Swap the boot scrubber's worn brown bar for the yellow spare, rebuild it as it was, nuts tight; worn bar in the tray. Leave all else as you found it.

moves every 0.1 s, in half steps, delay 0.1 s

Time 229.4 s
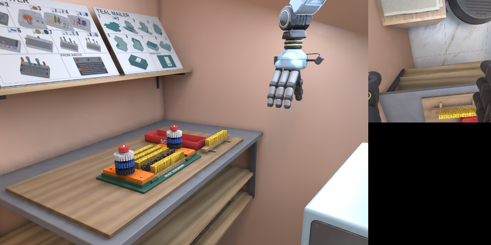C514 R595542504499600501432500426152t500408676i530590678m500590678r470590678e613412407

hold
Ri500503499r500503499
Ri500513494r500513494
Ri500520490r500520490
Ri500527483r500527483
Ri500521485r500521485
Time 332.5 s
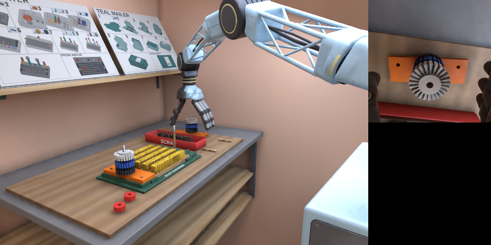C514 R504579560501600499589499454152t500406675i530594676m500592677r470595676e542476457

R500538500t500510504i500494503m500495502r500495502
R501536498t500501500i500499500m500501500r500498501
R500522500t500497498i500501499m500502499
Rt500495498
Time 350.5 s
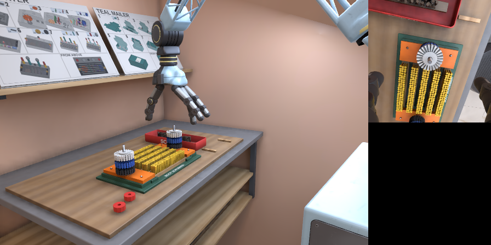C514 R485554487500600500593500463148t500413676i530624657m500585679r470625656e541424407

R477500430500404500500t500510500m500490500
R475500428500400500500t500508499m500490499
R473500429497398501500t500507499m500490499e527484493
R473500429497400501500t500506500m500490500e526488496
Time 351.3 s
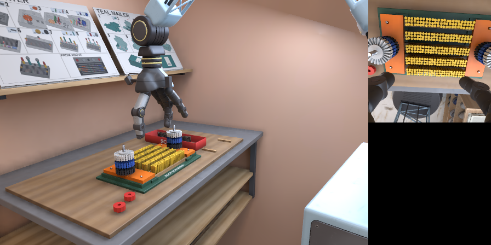C514 R474554455500600500536499593101t500432676i530625657m500557678r470625656e551417401

R475502428497400501500t500509500m500488500
R475502428498400499500t500509500m500488500
R474502427498400499500t500509500m500488500
R475500429498400499500t500509500m500495500
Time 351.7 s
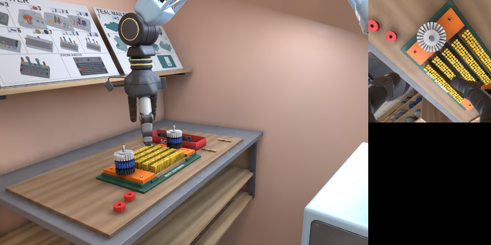C514 R469554441500600500471500596080t500441676i530625657m500545678r470625656e552416400

R477500430500400500500t500509500m500495500e507500508
R475500428497400501500t500509500
R475510429497402501500t500510500
R478528433498406499500t500506500m500499500
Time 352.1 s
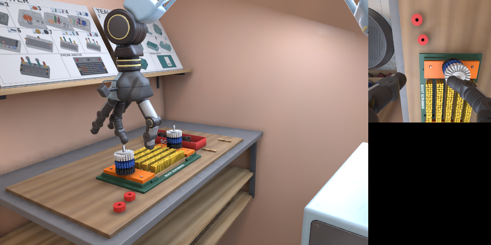C514 R464554425500600500413500550065t500451676i530625657m500539678r470625656e554416401

R481550445498422499500t500503499i500498502m500493499r500498502
R484574462498446499500t500501500i500500501m500499500r500500501
R492582479499468502500t500504500
R496572489t500503500m500498500
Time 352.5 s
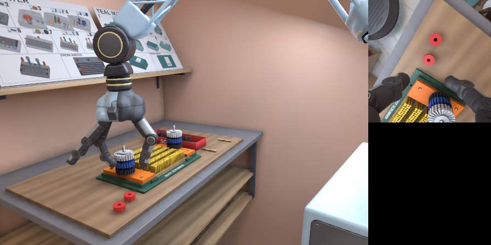C514 R460567415501600500400501501057t500455676i530625657m500536678r470624657e548421406

R502546496t500508499i500496503m500489498r500495504
R502520501500500500500t500502500i500501499m500502500r500500499
R500504500500500500500t500501500i500503497r500501499
Ri500505496
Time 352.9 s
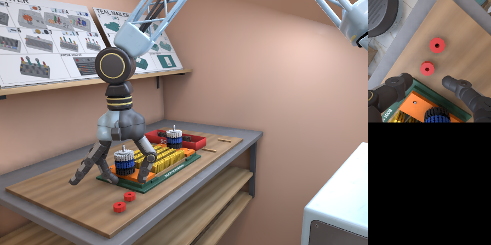C514 R460575414500600500400500497049t500460676i530620661m500533677r470622659e542425409

Ri500505496
R503506499t500503500i500503497m500495500
R503520499t500505500i500501499m500495500
R503530499m500495500e487516514
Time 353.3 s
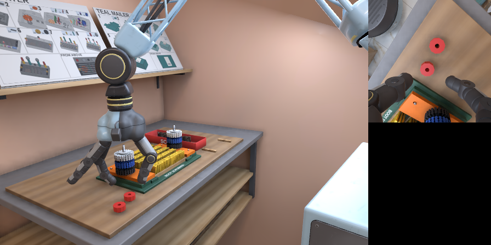C514 R460576414500600500400500498051t500461676i530623658m500535678r470625657e542425409

R503534499t500505500m500495500
R505534498t500505500m500495500
R503534497t500505500m500495500
R503524499t500505500m500495500
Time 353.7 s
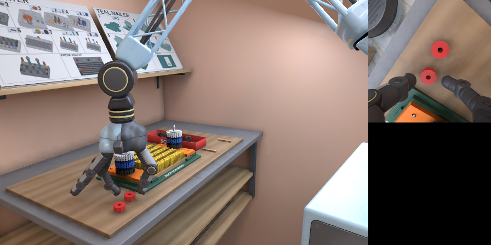C514 R461584413500600500400500498037t500467676i530623659m500528678r470625657e538429412

R502512501t500505500m500495500
R500502500t500505500m500495500
Rt500505500m500495500
Rt500505500m500495500
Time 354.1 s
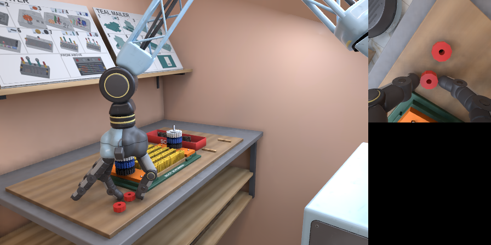C514 R461586414500600500400500498028t500472676i530623659m500524678r470625657e537430412

Rt500501499m500497499
Rt500504498i500499500m500492497r500496503
Rt500507497i500495504m500486495r500493506
Rt500509497i500492506m500486495r500492506
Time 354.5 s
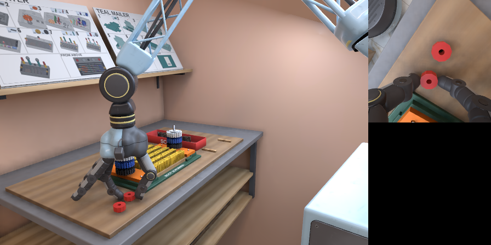C514 R461586414500600500400500498025t500474675i530618662m500522678r470621660e537430412

Ri500493505m500486495r500492506
Rt500509498i500496503r500492506
R499482502500498500500i500499501r500492505
R498454504500494500500r500492505
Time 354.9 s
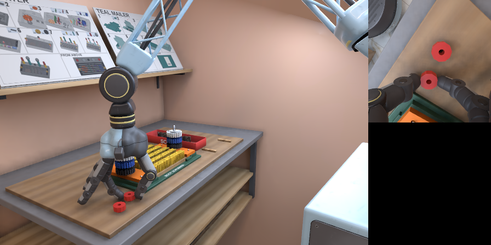C514 R461586414500600500400500498024t500474675i530608671m500522677r470613666e537430412

R498430514500478500500i500501499r500492505
R492418533500450500500r500492505
R488420547498430499500r500492505
R485430553498424499500i500497502r500491504
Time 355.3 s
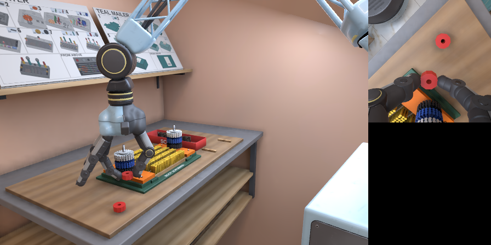C514 R459569420499600500406500465024t500474676i530608670m500522677r470602673e548425414

R485440553498422499500i500495503e538512548
R485444553500420500500e534518550
R486446555500418500500
R484446554500420500500i500498501r500499501
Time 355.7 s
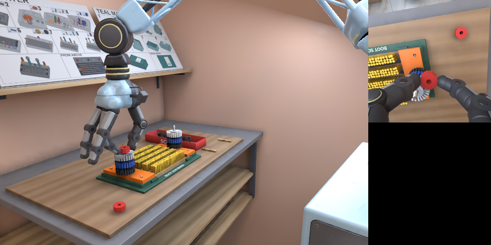C514 R456557429499600500436500424024t500474676i530604673m500522677r470595676e554427422

R484448550500424500500
R488454547501432498500i500498501
R493470530501456498500
hold
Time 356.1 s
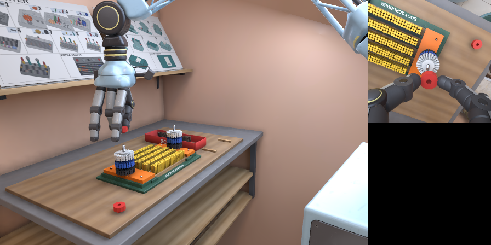C514 R453546440500600500485500401024t500474676i530602674m500522677r470594677e560432431

R498498499500498500500t500509497i500498501
R500500500
hold
R500516500
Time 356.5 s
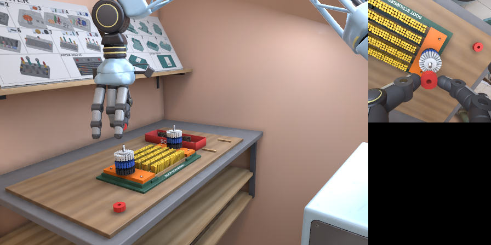C514 R453546440500600500486500401024t500474675i530600674m500522677r470594677e560432431

R499534497i500498501
R499546497
R500546496
R502530496
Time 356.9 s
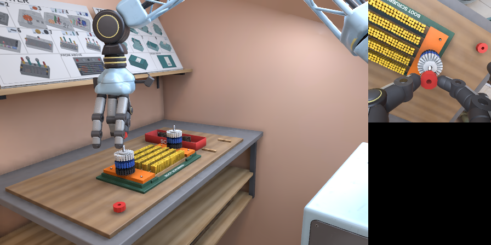C514 R453554440500600500486500401024t500474675i530599675m500522677r470594677e558434433

Re499508508
R500500500
hold
hold
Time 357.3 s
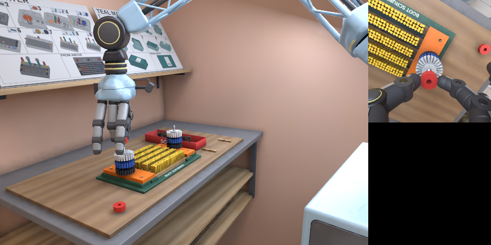C514 R453556439500600500486500401024t500474675i530599675m500522677r470594677e557436434

R500502500
R500504500
R500508500
R500508500
R502510501
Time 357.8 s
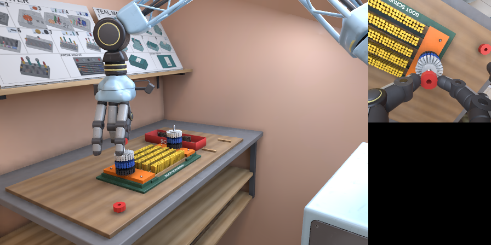C514 R453557439500600500486500401024t500474675i530599675m500522677r470594677e556436434

R503514499
R500498500
hold
hold
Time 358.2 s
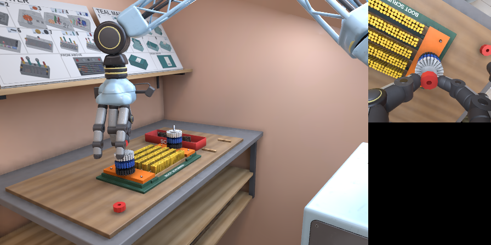C514 R453558439500600500486500401023t500475675i530599675m500521677r470594677e556437435

hold
hold
hold
R503500499
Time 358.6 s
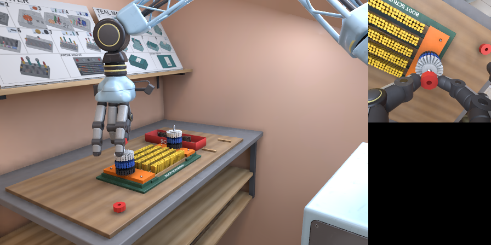C514 R453557439500600500486500401023t500475675i530599675m500521677r470594677e556436434

R502500501
R502498501
R501498498
R500500496
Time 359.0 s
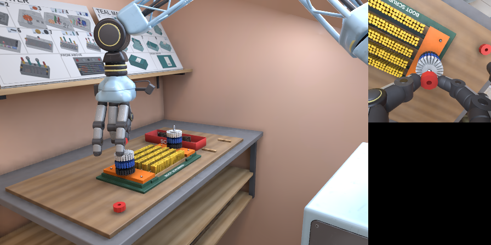C514 R453557439500600500486500401023t500475675i530599675m500521677r470594677e556436434

R502500496
R503500497
R504500500
R504500502
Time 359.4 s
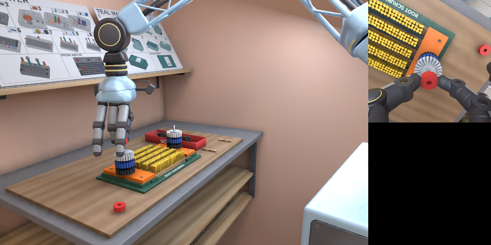C514 R453557439500600500486500401023t500475675i530599675m500521677r470594677e557436434

R502500505
R500500504
R497502503
R496502500
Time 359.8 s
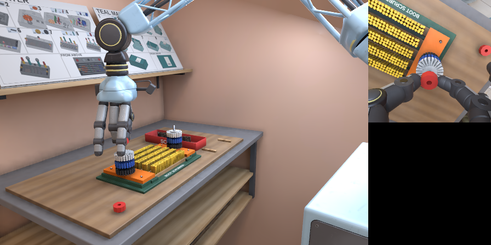C514 R453557440500600500486500401023t500475675i530599675m500521677r470594677e557436434

R498504499
R501506498
R501508498
R501508498
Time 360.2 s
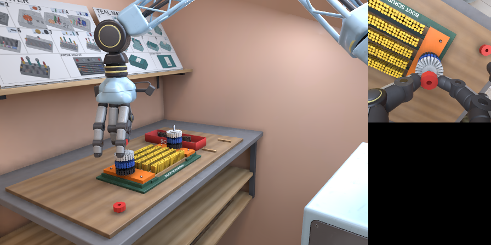C514 R453558439500600500486500401023t500475675i530599675m500521677r470594677e556436434

R501510498
R500508500
R500506500
R500506500
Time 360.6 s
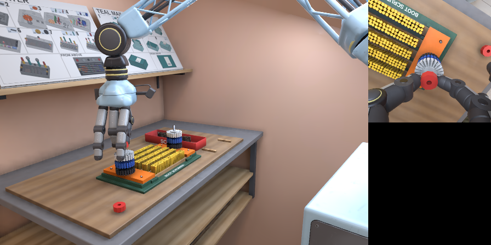C514 R453560439500600500486500401023t500475675i530599675m500521677r470594677e556437435

hold
hold
hold
R500502500500524500500
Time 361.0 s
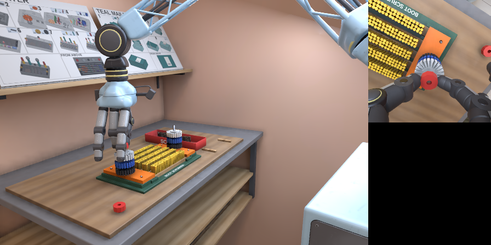C514 R453561439500600500486500401023t500475675i530599675m500521677r470594677e555437435

R500502500500550500500
R500500500500570500500
R500500500500582500500
R500500500503590499500e482480466
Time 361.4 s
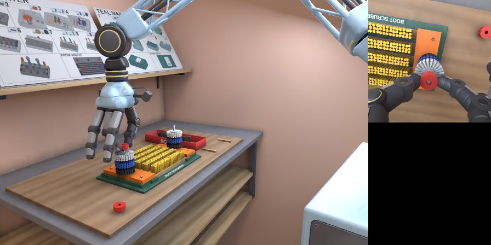C514 R453561439500600500442500419023t500475675i530599675m500521677r470594677e553433429

R500500500503590499500
R500500500500590500500
R500498500500590500500
R500498500500592500500
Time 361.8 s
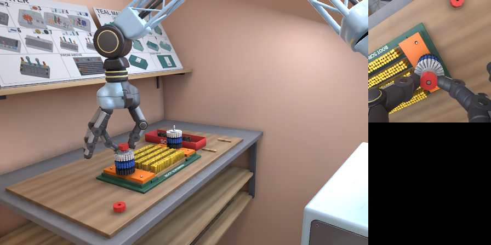C514 R453561440500600500404500473023t500474675i530599675m500521677r470594677e549430421

R501498498502584501500
R501498498500552500500i500499500m500488496
R501498498500518500500
R501498498500502500500
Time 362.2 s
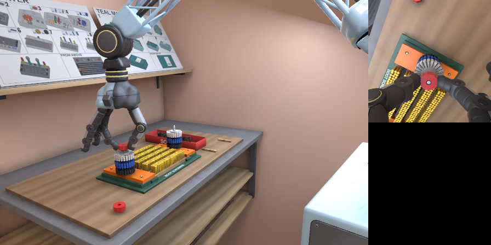C514 R453561440500600500401500514023t500474675i530598675m500521677r470594677e546427417

R501498498i500498501
Rt500507498m500491497
R494498499t500502499i500499500m500497499
R487498501t500499500i500501499m500501500
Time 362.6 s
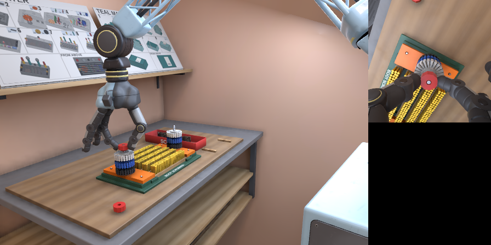C514 R453561440500600500401500514023t500474676i530596676m500521677r470594677e546427416

R477500488
R468500473t500501499m500502500
R457500474i500501500m500502500
R450500489t500504498m500504500
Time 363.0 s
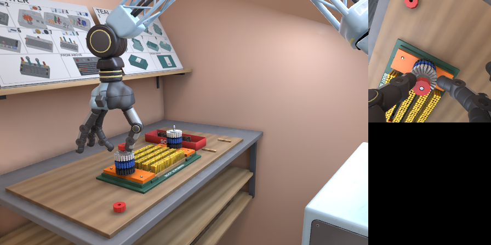C514 R449561436500600500401500514032t500466677i530597675m500522677r470594677e544428416

R452500514t500504498m500504500
R461500533t500504498
R481500548t500503499e492524527
R504502554
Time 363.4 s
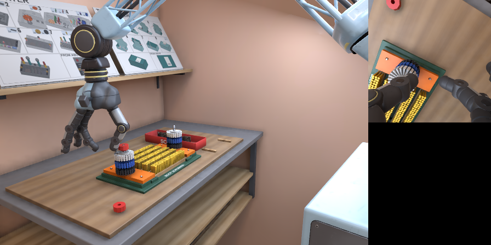C514 R439561438500600500401500514032t500470675i530598675m500526677r470594677e538433417

R527502547
R541502527t500498501
R547500503t500497501
R544500485t500495502
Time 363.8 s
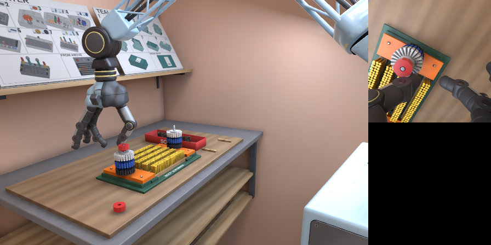C514 R446561447500600500401500514029t500474674i530598675m500526677r470594677e542432421

R533500466t500494502
R517500453t500493502
R494500449t500496501
R478500457
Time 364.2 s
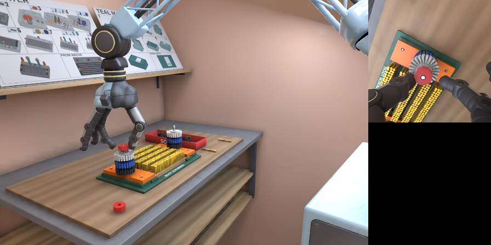C514 R451561439500600500401500514038t500464677i530598675m500526677r470594677e545428417

R465500471t500503499
R456500487t500505499
R452502509t500507498
R457500531t500509498
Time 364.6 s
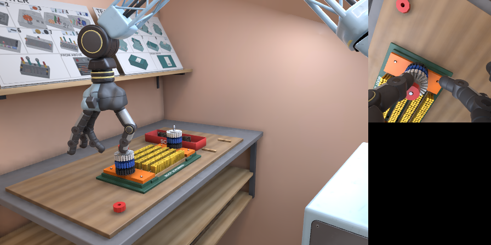C514 R444561435500600500401500514040t500462677i530598675m500526677r470594677e541430416

R479500547i500501499m500501500r500502499
R503500556t500505499e505516528
R525500546t500502500
R542502530i500501500
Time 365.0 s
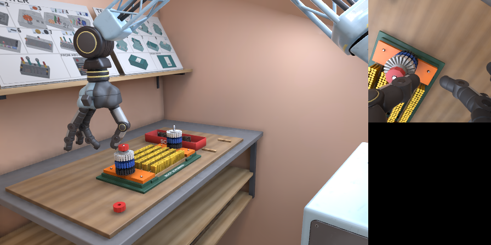C514 R441561444500600500401500514031t500472674i530598674m500527677r470595676e538435420

R547500503t500498501i500508496m500501500r500509496
R545500483t500495501
R530500467t500494502
R514500454t500493502
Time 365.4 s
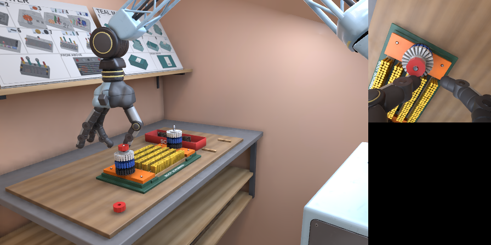C514 R451562445500600500401500514033t500471675i530606671m500527677r470604672e545430419

R494500449t500496501
R478500455
R463500470t500503499
R454500486t500505499
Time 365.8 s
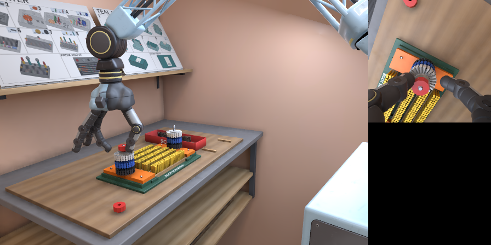C514 R449562436500600500401500514041t500463677i530606671m500528677r470604672e544429416

R452500509t500507499
R457500531t500509498
R477500551i500502499r500501499
R501500557t500505499i500503498r500503498
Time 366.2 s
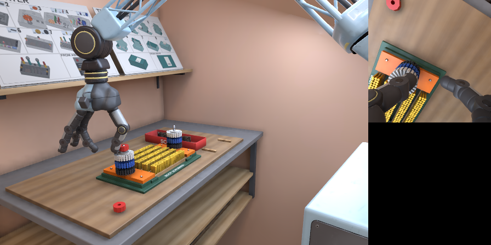C514 R440562438500600500401500514035t500469676i530606671m500528677r470604672e537433417

R525500546e521504522
R542502528
R546500505t500497501i500505497m500501501r500506496
R542500484
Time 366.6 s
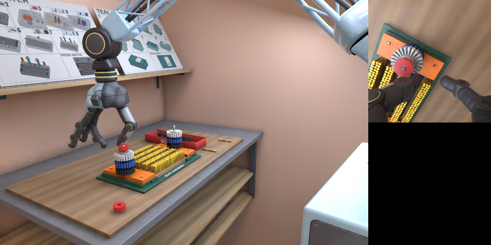C514 R447562447500600500401500514030t500474674i530610668m500528677r470608670e542433421

R531500466t500494502
R517500453t500493502
R494498449t500495501
R477500454
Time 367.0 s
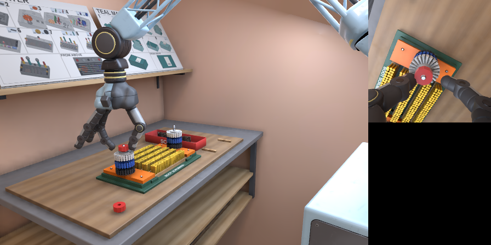C514 R451562441500600500401500514039t500466677i530613666m500529678r470612667e545429418

R463500470t500502499
R454500486t500504499
R452500509t500507499
R456500530t500509499
